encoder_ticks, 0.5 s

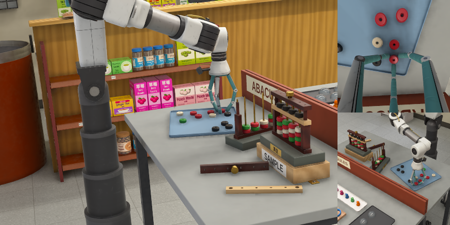R joints 66 -11 -94 67 67 -82 22, 511 233 866, 0 0 -100, 52 85 0, 31, tips 0 -21 199, 19 11 199, -19 11 199. Torso joints 486. Base. Camera -75 -1769 1468, 18 95 -28, 98 -20 -8
2796,1923,980,2815,2815,1114,2299,31,0,-21,199,19,11,199,-19,11,199,486,0,0,2048

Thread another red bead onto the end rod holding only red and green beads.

2808,1937,991,2847,2819,1097,2310,9,0,-12,198,10,6,197,-10,6,197,486,0,0,2048
